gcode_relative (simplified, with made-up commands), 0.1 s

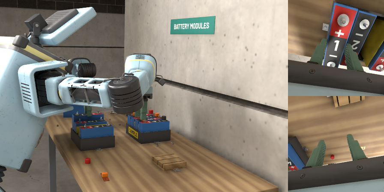R 368 -388 196, -1 0 -100, -30 -95 0, 48. L 377 6 130, 2 0 -100, -30 -95 0, 40. Base. Camera -476 -1334 495, 66 73 -17, 74 -67 3

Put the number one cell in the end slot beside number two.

T2 G91 G1 X0.3 Y0.0 Z-5.1 A0.0 B0.0 C0.0 S29.8
